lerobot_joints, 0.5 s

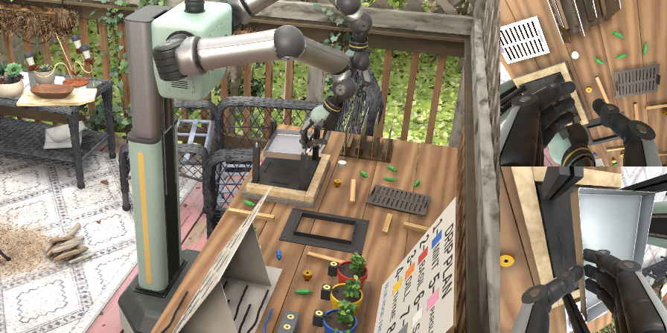R joints 106 1 -123 80 -67 47 -15, 457 -6 158, -44 -2 -90, -90 -2 44, 0, tips 0 -9 144, 23 6 146, 0 6 146, -23 6 146. L joints 126 18 -121 88 -72 34 -46, 579 119 313, 0 -1 -100, 92 -38 0, 23, tips 0 21 145, 23 -19 146, 0 -19 146, -23 -19 146. Torso joints 765. Base. Camera 801 -1949 1113, -24 85 -47, 96 28 2
{"right_j1.pos": 106.3, "right_j2.pos": 0.6, "right_j3.pos": -123.4, "right_j4.pos": 80.1, "right_j5.pos": -67.3, "right_j6.pos": 46.9, "right_j7.pos": -15.3, "right_grip.pos": 0, "right_thumb_x.pos": 0.0, "right_thumb_y.pos": -8.9, "right_thumb_z.pos": 143.5, "right_index_x.pos": 23.0, "right_index_y.pos": 6.3, "right_index_z.pos": 146.1, "right_middle_x.pos": 0.0, "right_middle_y.pos": 5.9, "right_middle_z.pos": 146.0, "right_ring_x.pos": -23.0, "right_ring_y.pos": 5.6, "right_ring_z.pos": 145.9, "left_j1.pos": 125.8, "left_j2.pos": 17.6, "left_j3.pos": -121.4, "left_j4.pos": 87.6, "left_j5.pos": -71.9, "left_j6.pos": 34.5, "left_j7.pos": -46.3, "left_grip.pos": 18, "left_thumb_x.pos": 0.0, "left_thumb_y.pos": 20.9, "left_thumb_z.pos": 144.9, "left_index_x.pos": 23.0, "left_index_y.pos": -19.5, "left_index_z.pos": 146.4, "left_middle_x.pos": 0.0, "left_middle_y.pos": -19.5, "left_middle_z.pos": 146.4, "left_ring_x.pos": -23.0, "left_ring_y.pos": -19.5, "left_ring_z.pos": 146.4, "t1.pos": 765.5, "forward.pos": 0.0, "left.pos": 0.0, "turn_left.pos": 0.0}

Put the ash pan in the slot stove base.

{"right_j1.pos": 100.1, "right_j2.pos": -1.0, "right_j3.pos": -126.5, "right_j4.pos": 76.5, "right_j5.pos": -63.7, "right_j6.pos": 43.2, "right_j7.pos": -15.6, "right_grip.pos": 0, "right_thumb_x.pos": 0.0, "right_thumb_y.pos": 10.2, "right_thumb_z.pos": 134.5, "right_index_x.pos": 23.0, "right_index_y.pos": -11.7, "right_index_z.pos": 135.9, "right_middle_x.pos": 0.0, "right_middle_y.pos": -14.0, "right_middle_z.pos": 134.1, "right_ring_x.pos": -23.0, "right_ring_y.pos": -13.8, "right_ring_z.pos": 134.3, "left_j1.pos": 125.8, "left_j2.pos": 17.6, "left_j3.pos": -121.4, "left_j4.pos": 87.6, "left_j5.pos": -72.0, "left_j6.pos": 34.5, "left_j7.pos": -46.3, "left_grip.pos": 18, "left_thumb_x.pos": 0.0, "left_thumb_y.pos": 20.7, "left_thumb_z.pos": 145.1, "left_index_x.pos": 23.0, "left_index_y.pos": -19.9, "left_index_z.pos": 146.6, "left_middle_x.pos": 0.0, "left_middle_y.pos": -19.9, "left_middle_z.pos": 146.6, "left_ring_x.pos": -23.0, "left_ring_y.pos": -19.9, "left_ring_z.pos": 146.6, "t1.pos": 765.1, "forward.pos": 0.1, "left.pos": -0.1, "turn_left.pos": 0.0}
